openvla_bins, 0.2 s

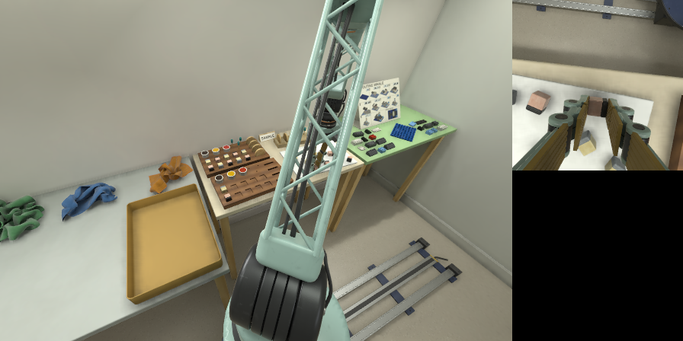R 301 -30 1054, 0 74 67, -92 27 -30, 28. Base. Camera 738, 0 -74 -67

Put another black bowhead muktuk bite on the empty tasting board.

111 118 112 128 140 139 41 128 128 128
